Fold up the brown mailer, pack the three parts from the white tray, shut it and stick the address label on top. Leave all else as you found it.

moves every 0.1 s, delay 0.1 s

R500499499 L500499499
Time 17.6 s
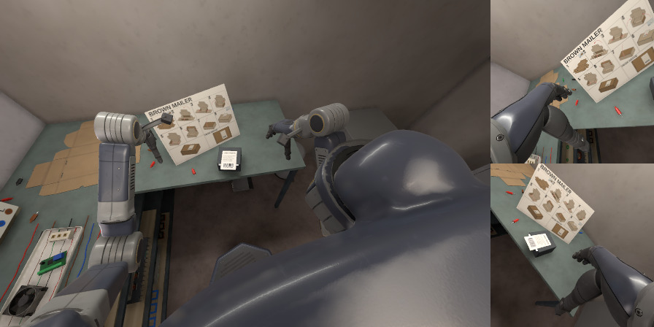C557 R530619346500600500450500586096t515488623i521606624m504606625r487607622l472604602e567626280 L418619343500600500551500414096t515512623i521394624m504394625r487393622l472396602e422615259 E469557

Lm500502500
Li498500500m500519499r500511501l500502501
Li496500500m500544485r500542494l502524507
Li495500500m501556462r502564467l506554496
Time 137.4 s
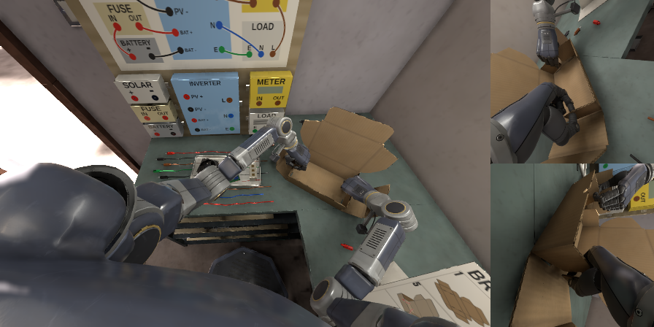C555 R611660326546577544432499574000t509541623i517551625m507545560r490543556l478542551e555633235 L555652350502599515410495544000t518463606i520449607m506457572r490460564l479461558e474614309 E520555

R500511500498499501500 L503510504t503479486i504519485m500500497r500500497
R499514499502499497500 L504512505m500500497r500500497l501499497
R497518498505500493500 L504512504m500500497r500500497
R497518498507500491500 L503512503m500500497r500500497l500500498
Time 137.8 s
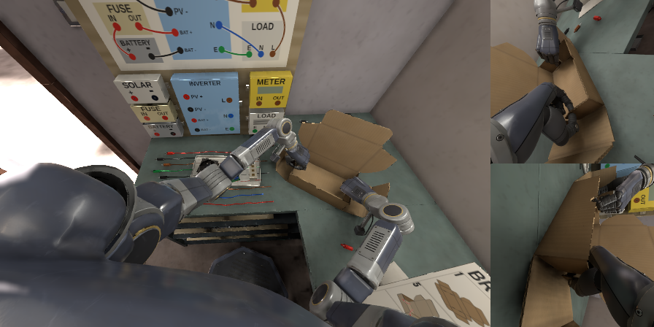C555 R611661326550572547432499574000t509541623i517551625m506545561r490543556l478542551e554633233 L556655351503599515410496544000t517463606i519449607m507457569r490460561l479461555e475613310 E520555

R498516498508499490500 L502514505501500501500t504479487m500500497l500500498
R498515498506499492500 Lm500500497r500499498l500500498
R499515498504499494500 L501513504
R498517498504499493500 Lm500499498r500499498l500499499
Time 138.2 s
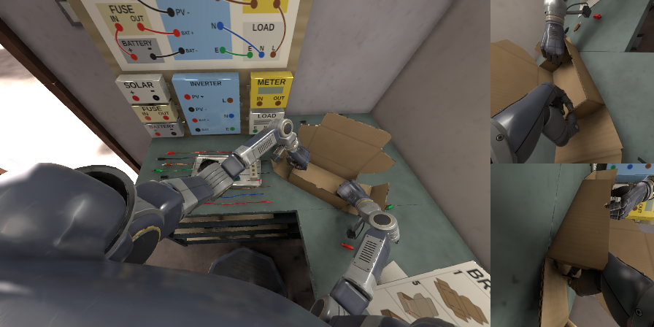C555 R612662327558560554433498574000t510540623i517551625m506545563r490543556l478542551e551634226 L557657353503599515410496544000t517464605i520450606m507457565r491460558l479460553e477613311 E520555

R498518497506499491500
hold
Lm500499499r499499499l500499499
L500512504
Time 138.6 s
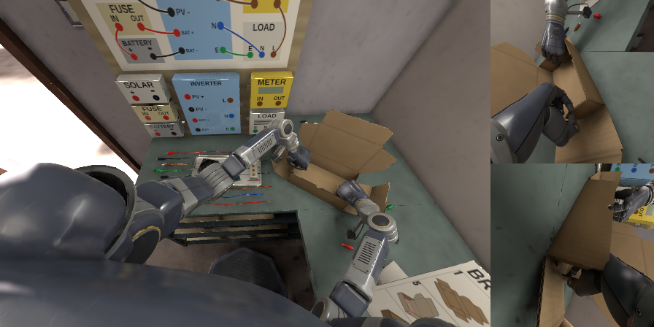C555 R613661327561556556432501573000t510540623i517550625m506545563r490543556l478542551e551633225 L558657352503599516410496544000t517464605i520450606m507456564r491459557l479459552e477613311 E520555

hold
L500511504r500498499
L500506504
L500501504t503483491i503514491r500499500
L501500504t501494497i501505497r500501500
Lt500501499i500500499
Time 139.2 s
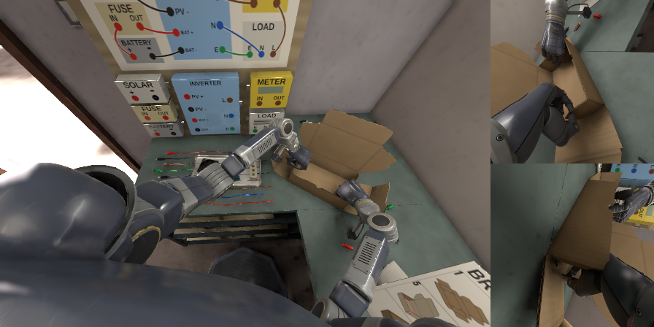C555 R612660327561556556431502573000t510540623i517550625m506545563r490543556l478542551e551633224 L557656352502599515410495544000t517464605i520449607m507455563r490457556l478459551e477612311 E520555

Lt500503500i500498499r500501500
Lt500504500i500497499
Lt500505501i499496500
Lt500507502i498488501m500501505r500502503l500501504
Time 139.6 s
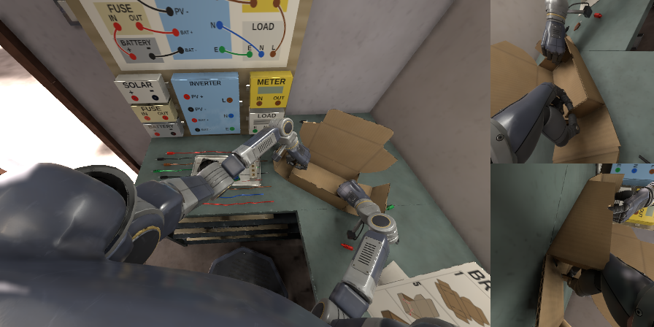C555 R612660327561556556432502573000t510540623i517550625m506545563r490543556l478542551e550633224 L557656353502599516410495544000t517466605i520447606m507455563r490458556l478459551e477612311 E520555

Lt500503501m500500506r500501506l500501503
Li499492501m500500506r500501505l501502506
Lt501499500m500500506l500501503
L501498500r500499504l500500503
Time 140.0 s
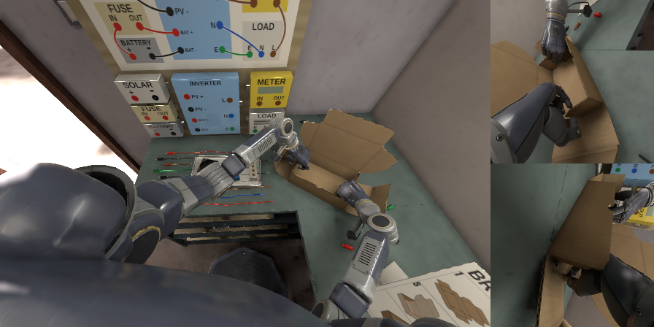C555 R612660327561556556432502573000t510540623i517550625m506545563r490543556l478542551e550633224 L557656353502599516410495544010t517471606i518436607m507455569r490460561l478460554e477612311 E520555

L501486500m500501504l500500502
L501472499501499499500l501501502
L499460496503495495500r500500502l501501502e489504500
L497454492505490492500
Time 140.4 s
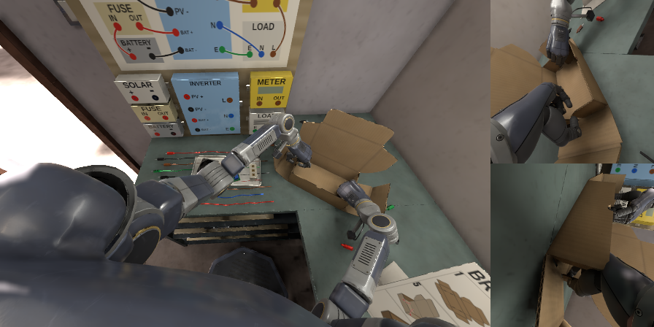C555 R612660326561556556432502573000t510540623i517550625m506545563r490543556l478542551e550633224 L557649353503599516410495543010t518471606i518436607m507456574r490459564l478461558e476612311 E520555

L496452490507488490500r500501501
L497455491507488490500
L499472495504493494500
L501491499
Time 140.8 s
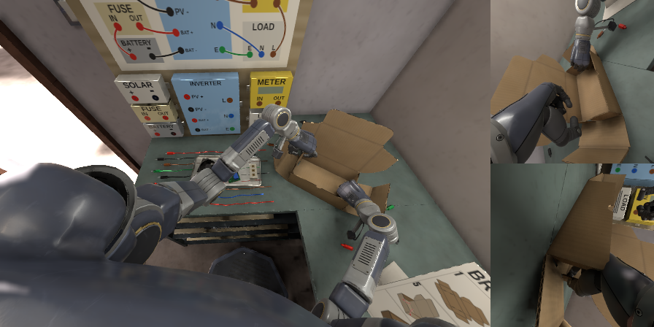C555 R612660327561556556432502573000t510540623i517550625m506545563r490543556l478542551e550633224 L555629349513595527404506528010t518471606i518436607m507456574r490460566l479461559e470617308 E520555

hold
hold
hold
hold
L502502501
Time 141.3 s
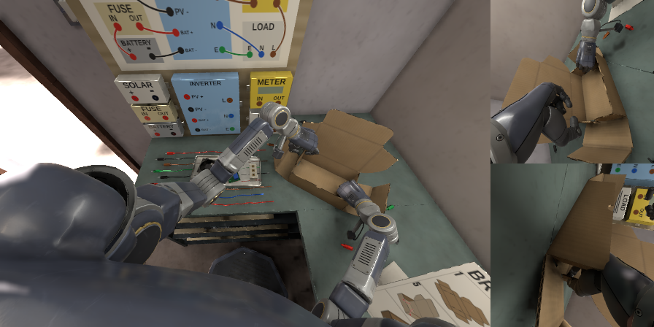C555 R612660327561556556432502573000t510540623i517550625m506545563r490543556l478542551e550633224 L555626349514595528404507526010t518471606i518436607m507456574r490460566l479461559e470617307 E520555

L503502501
hold
hold
hold
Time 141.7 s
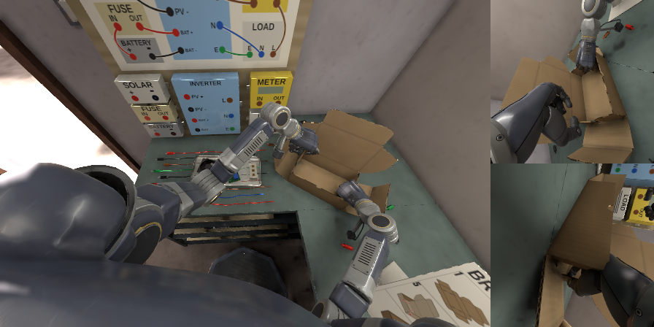C555 R612660327561556556432502573000t510540623i517550625m506545563r490543556l478542551e550633224 L555627349514595528404507526010t518471606i518436607m507456574r490460566l479461559e470617307 E520555

Lt500501501i499499502m500500501
Lt500506508i499492510m499500510r500500503l500500501
Lt501520517i500477518m498492530r499499523l501502513
Lt499533517i500466515m497465547r497477549l499492536
Lt500532509i504468506m498445540r496450552l495462547
Lt497523500m499450522r498435532l491435530
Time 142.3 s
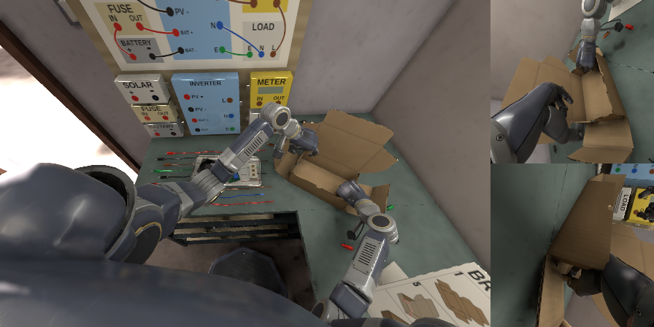C555 R612660327561556556432502573000t510540623i517550625m506545563r490543556l478542551e550633224 L555627349514595528404507526058t518496625i517406626m504440614r489453602l480461584e470617307 E520555

Lt498511497m501467504r500459511l493443509
Lm501485500r501481499l498467494
Lr500491498
L501501501t499495502i501502501m500503500r500497498l501500500
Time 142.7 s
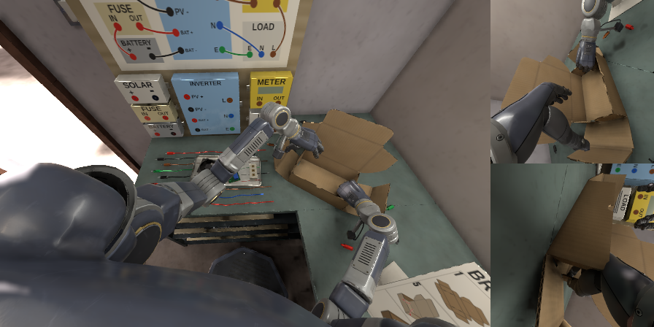C555 R612660327561556556432502573000t510540623i517550625m506545563r490543556l478542551e550633224 L555627349514595528404507526096t516511623i521395624m504397625r488400623l471399604e470617308 E520555

L492504512501498498500t500483502i500510501m500511500r500508499l500508504
L480507525503495496500t500483502i500511501m500511500r500512500l500509504
L473509531503494495500t500488500i500512500m500512500r500512500l500509504
L473509533504495495500t500492499i500511500m500512500r500512500l500508503
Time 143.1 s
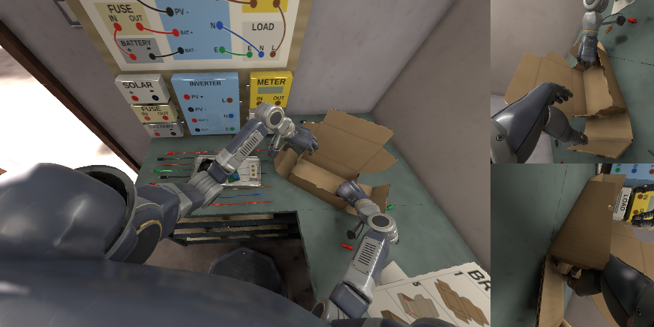C555 R612660327561556556432502573000t510539623i517550625m506545563r490543556l478542551e550633224 L551628355516594531403509523080t515498625i521404626m504404625r488404622l472403606e467619306 E520555

L474509533504495495500t500490500i500511500m500512500r500512500l500511502
L474509532503494495500t500489500i500512500m500512500r500512500l500510501
L475511531503495495500t500495500i500510500m500505500r500505500l500505500
L476513529504495496500t500498500i500505500m500505500r500505500l500504500
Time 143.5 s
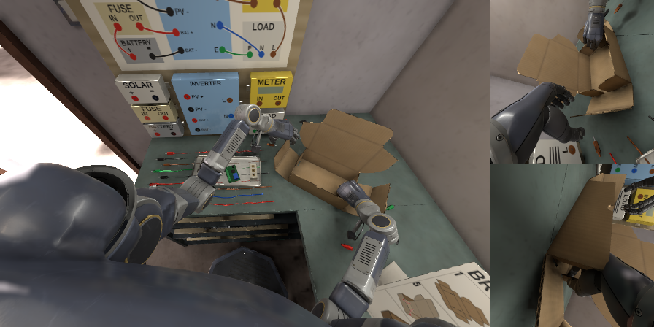C555 R612660327561556556432502573000t510540623i517550625m506545563r490543556l478542551e550633224 L539632370521590537403517515055t515487625i521417626m504418626r487418622l472416609e461621304 E520555

L485518520503496497500t500498500i500503500m500503500l500504500
L496524509502497498500t500495499i500503499m500503499
L504527501t500499500i500501500m500502500l500501500
L507526497500500500500t500496500i500503500m500502500
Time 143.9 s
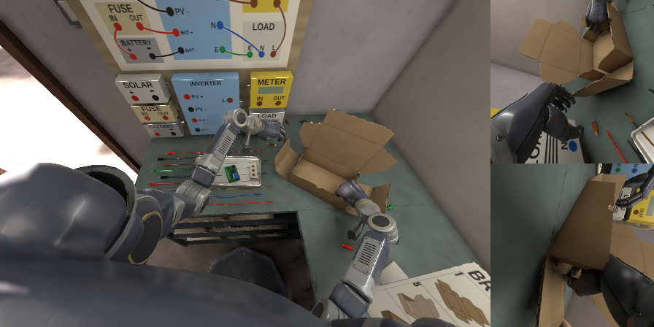C555 R612660326561556556432502573000t510540623i517550625m506545563r490543556l478542551e551633224 L532640379524588542403521510045t515484625i521423625m504423625r488423622l472421609e459623301 E520555

L513518493499502498500t500501500i500499500m499500500
L518509489498504495500
L522502488498507492500l501501500
L524498488497510490500
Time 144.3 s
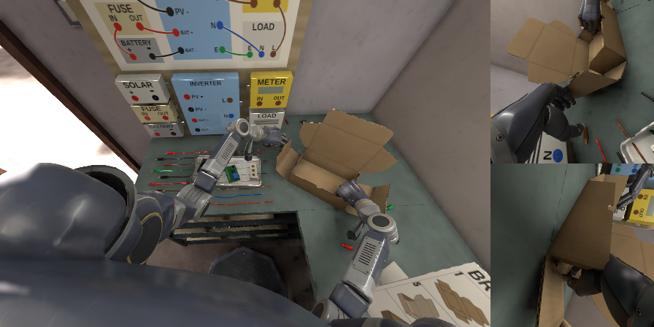C555 R612660326561556556432502573000t510540623i517550625m506545563r490543556l478542551e550633224 L536648376528587540404525513043t515482624i521424625m504424625r488423622l472420609e460624298 E520555

L525495487497511488500
L527492485497511487500
L527494485497511487500
L526497487498510487500
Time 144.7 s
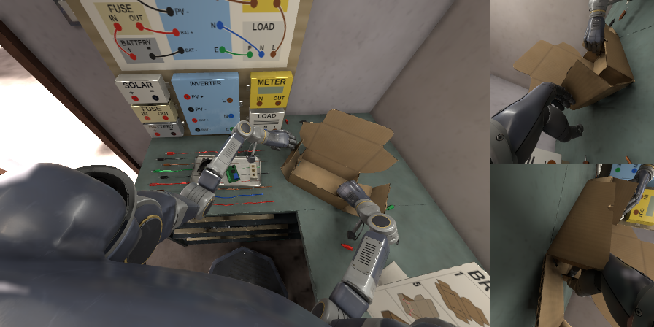C555 R612660326561556556432502573000t510540623i517550625m506545563r490543556l478542551e551633224 L548645370549582530413543526044t515483624i521424625m504423625r488423622l473421609e462623300 E520555

L524500488499510488500i501499501
L523501489500509489500
L521504489501507492500
L519506490503506497500
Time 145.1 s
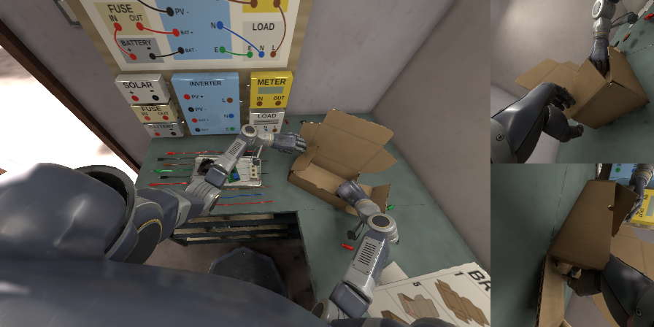C555 R612660326561556556432502573000t510540623i517550625m506545563r490543556l478542551e550633224 L558644364568571519428559537044t515483624i521424626m504423625r488423622l473421609e467621302 E520555

L517508492504505502500
L515511493503503506500t500498500i500502500m500502500r500502500l500502500
L512512494505501511500t500496500i500503500m501501500
L508511496507501515500t500492499i500505499m501502500r500506500l500506500
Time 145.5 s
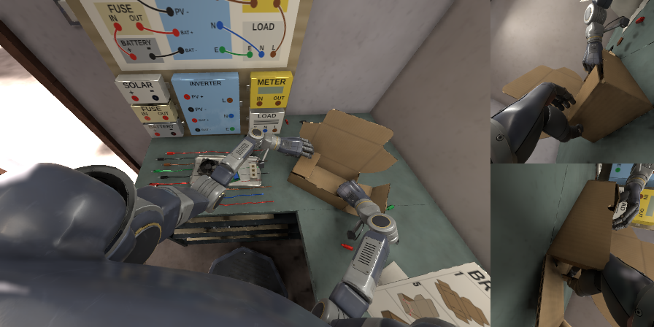C555 R612660327561556556432502573000t510540623i517550625m506545563r490543556l478542551e550633224 L565647360569571517431556545044t515483624i521424626m504424625r488423622l473422609e471619304 E520555

L505511498508501516500t501493499
L505512498509501517500t502492499i500504499m500502500r500505500l500505500
L505512498508500517500r500503500
L504512498508500517500
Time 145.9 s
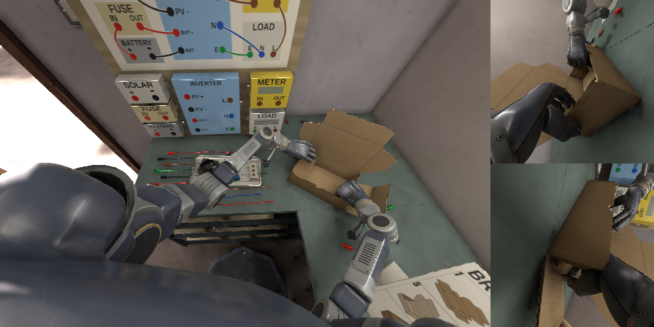C555 R612661326561556556432502573000t510540623i517550625m506545563r490543556l478542551e551633224 L567651360551582527421533551037t514479624i521428625m504426625r488429622l473428609e472618306 E520555

L504513497508501517500t503493500i500503500m500501500l500501500e502494508
L504512498508501516500t503492499i500504500m500502500r500501500l500501500e504492508
L503511498507500516500t503490499i500504500r500502500l500502500
L504511498507500516500t502489498i500505499m500503499l500502500
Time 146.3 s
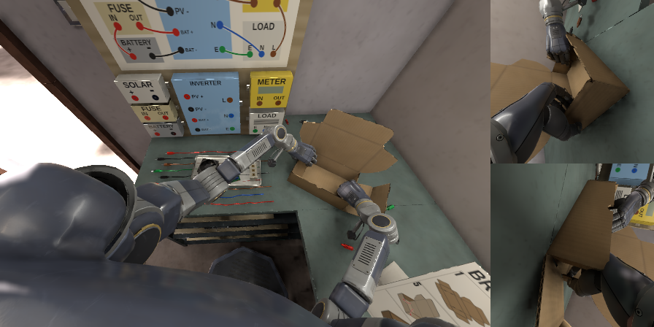C555 R612660327561556556432502573000t510539623i517550625m506545563r490543556l478542551e551633224 L567656360530588537416506554033t515477624i521430625m504427625r488431622l473429609e473615309 E520555

L504510498507500515500t502488497i500505499m500503499r500502500l500502500
L504508497507499514500t502487497i500505499m500504499r500502500l500502500
L503507498504499510500t502486497
L501505499t502484497
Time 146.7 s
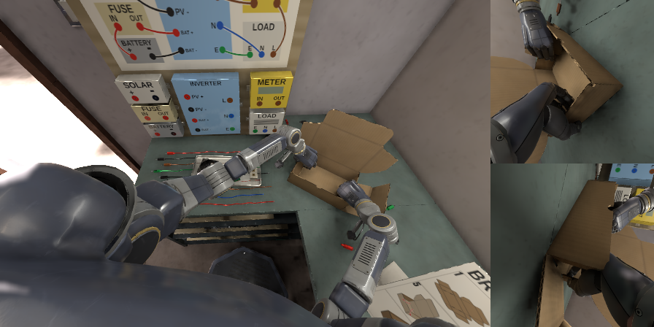C555 R612661327561556556432502573000t510540623i517550625m506545563r490543556l478542551e551633224 L567659360509587549417479552027t515475624i521435624m504431624r488434622l472432609e479611312 E520555

L500504499t502483496i500504500m500502500r500501500l500501500
L499504500t502482495i500505499m500502500r500501500
L499504500t503482495i500508499m500503500r500502500l500502500
L499504500t503481495i500509498m500503500r500502500l500502500
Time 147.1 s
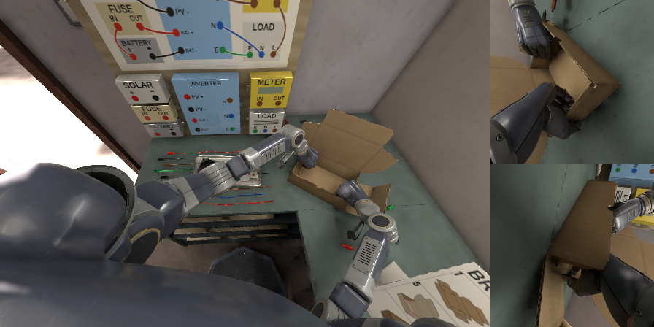C555 R612661327561556556432502573000t510540623i517550625m506545563r490543556l478542551e551633224 L566659360508587549418478552024t515472623i521434625m504434624r488435622l472433609e479611312 E520555

L499503500t503481495i500511498r500502500l500502500
L498503500t503480494i500512497m500503499r500502500l500502500
Lt503479493i500514496m500504498r500502500l500502500
Lt504479493i499516496m500505499r500502500l500502500
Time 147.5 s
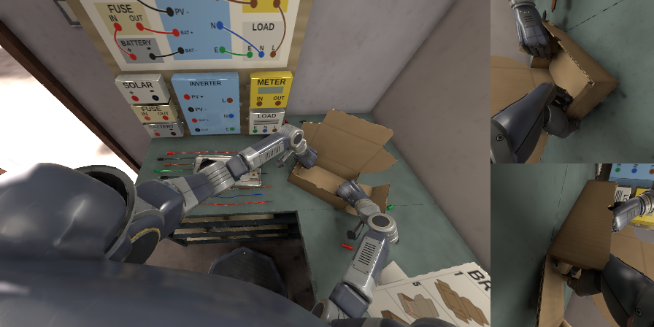C555 R612661327561556556432502573000t510539623i517550625m506545563r490543556l478542551e550633224 L565659361508587549418478552020t514469623i521433625m504435624r488437622l472435609e478611312 E520555

Lt504479492i499516495
Lt504477492i499517495m500505499r500501500l500501500
L500503500t505475491i500517495m500506498r500502500l500502500
Lt505475490i500518494
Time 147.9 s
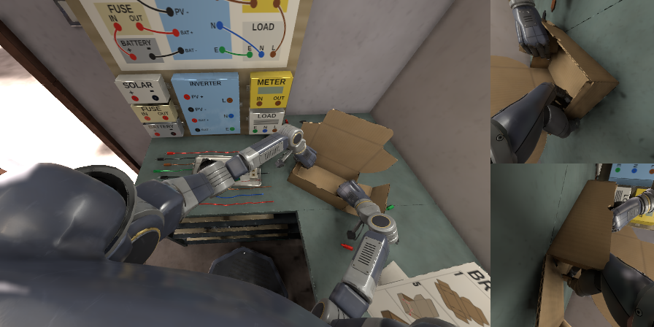C555 R612661327561556556432502573000t510539623i517550625m506545563r490543556l478542551e550633224 L565659361508587549418478552017t514468623i520435625m504437624r488439622l472437609e478611312 E520555

Lt505474490i500519494m500507498
L501503499t505473489i499520493m500508497r500501500l500501500
Lt505472489r500501500
Lt506471488i498521493m501508497r500502500l500502500
